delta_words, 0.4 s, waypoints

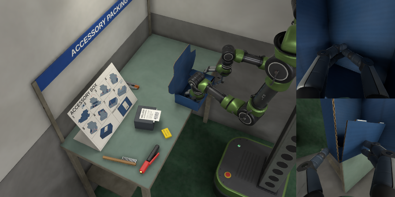R 325 1366 1311, -57 80 18, -73 -59 35, 81, tips 0 -49 145, 12 50 146, -12 48 147. L 184 1424 1204, -33 84 44, 68 53 -51, 0, tips 0 -1 143, 12 -5 148, -12 -8 145. Base. Camera 2259, -4 76 65, 100 5 0

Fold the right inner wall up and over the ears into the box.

R right 4 down 10 away 12 tipaway 14 ccw 21 tipright 2 close 1i500497500m500500500 L down 10 tipright 1t500501501i500507497m500505499 B500500501
